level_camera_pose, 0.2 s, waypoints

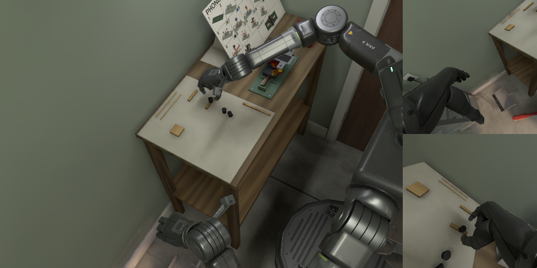R -76 1048 854, -5 100 3, -84 -6 54, 26, tips 15 18 124, 15 75 125, 6 43 74, -10 40 66, -22 39 59. L -138 939 295, 0 100 0, 82 0 -57, 96, tips 15 12 123, 21 -106 124, 4 -106 125, -13 -107 122, -28 -104 102. Base. Camera 1926, -9 84 54, 99 10 0
R481762464495600503416494554026t500500500i500500500m500500500r500500500l500500500 L465735324500600500582500443096t500500500i500500500m500500500r500500500l500500500 B500500500

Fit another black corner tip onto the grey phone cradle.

R481763463495600503416494554024t500503500i500497500r500500501l501500499
